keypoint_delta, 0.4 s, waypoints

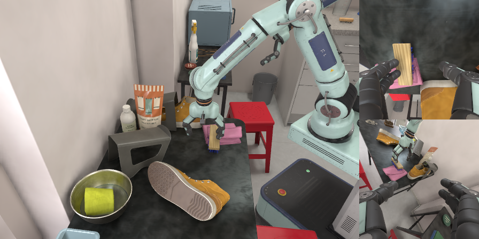R 337 465 1152, -77 52 -37, -62 -46 64, 104, tips 0 -64 177, 15 62 178, -15 62 178. L 100 704 867, 6 98 17, -99 5 9, 98, tips 0 61 176, 15 -59 178, -15 -59 178. Camera 771, 0 59 81, 100 0 0

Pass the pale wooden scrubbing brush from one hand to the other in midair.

R500500500503502497497498503t500500500i500500500m500500500 L513488464502492530502493531t500500500i500500500m500500500
